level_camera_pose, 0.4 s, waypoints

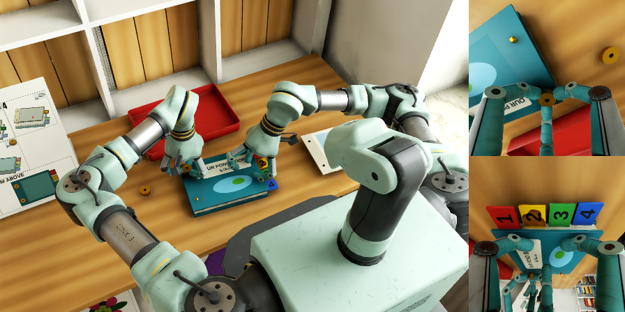R 31 937 717, -39 91 -13, -14 -20 -97, 46, tips 0 -31 133, 27 16 133, -27 15 133. L -120 939 713, 0 100 0, -93 0 -37, 21, tips 0 19 131, 16 -9 132, -16 -9 132. Base. Camera 977, 0 78 63, 100 0 0
R508734429461591487486480403046t500500500i500500500m500500500 L470735428500600500407500463021t500500500i500500500m500500500 B500500500

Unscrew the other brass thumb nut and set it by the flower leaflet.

R508735429461591486486480403048t500497502i501500501m500501500 L470734428500600501475501403006t500495497i491504495m508507494
